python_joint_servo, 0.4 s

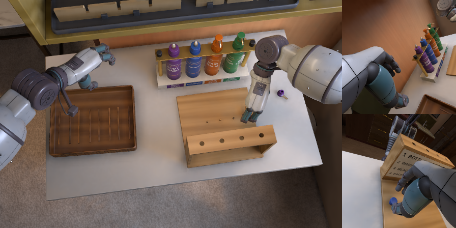R joints 103 48 -99 86 120 -90 -117, 636 -259 78, -2 1 -100, -88 48 2, 35, tips 21 30 153, 30 85 155, 6 86 154. L joints 111 66 -93 108 89 -31 -1, 756 235 268, 23 -21 -95, -71 63 -31, 67, tips 22 -14 153, 30 -102 155, 6 -102 154. Torso joints 480. Base. Camera 263 77 1195, 33 -4 -94, -13 -99 0
right.servo_j([1.805, 0.830, -1.722, 1.498, 2.090, -1.572, -2.037])
right.gripper.move(0.035)
right.move_thumb(0.021, 0.030, 0.153)
right.move_index(0.030, 0.085, 0.155)
right.move_middle(0.006, 0.086, 0.154)
left.servo_j([1.940, 1.159, -1.625, 1.883, 1.546, -0.533, -0.013])
left.gripper.move(0.067)
left.move_thumb(0.022, -0.014, 0.153)
left.move_index(0.030, -0.102, 0.155)
left.move_middle(0.006, -0.102, 0.154)
torso.move(0.480)
base.move(0.000, 0.000, 0.000)

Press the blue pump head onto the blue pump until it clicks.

right.servo_j([1.804, 0.830, -1.722, 1.498, 2.088, -1.570, -2.039])
right.gripper.move(0.031)
right.move_thumb(0.022, 0.032, 0.153)
right.move_index(0.030, 0.084, 0.155)
right.move_middle(0.006, 0.084, 0.154)
left.move_index(0.030, -0.102, 0.154)
